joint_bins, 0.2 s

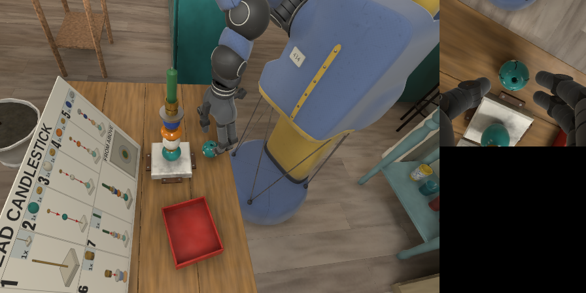R joints 131 15 -115 127 -56 24 110, 539 39 82, 0 0 -100, 0 100 0, 60, tips 0 -42 177, 15 40 178, -15 41 178. Torso joints 464. Camera 862 399 663, -44 -44 -79, -82 54 16

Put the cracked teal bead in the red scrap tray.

123 127 126 128 128 122 128 100 128 128 128 128 128 128 128 128 128 128
